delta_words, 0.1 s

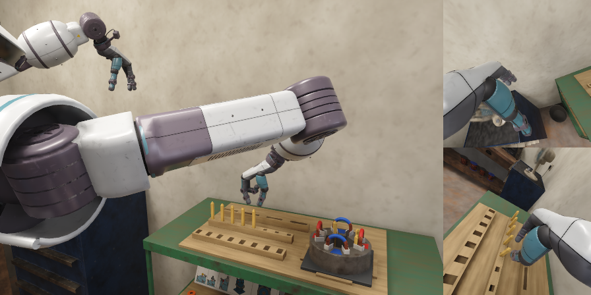R 113 435 1073, -1 100 0, -81 0 58, 12, tips 21 35 153, 23 81 155, 8 54 93. L -415 -9 1266, 0 100 0, -30 0 -95, 119, tips 21 14 152, 30 -130 154, 6 -130 154. Base. Camera 582, -1 20 98, 100 3 0

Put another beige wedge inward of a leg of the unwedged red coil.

R right 1 down 2 near 1 tipaway 0t500500500i500500500m500500500 L right 1 up 1 near 1 B500500500
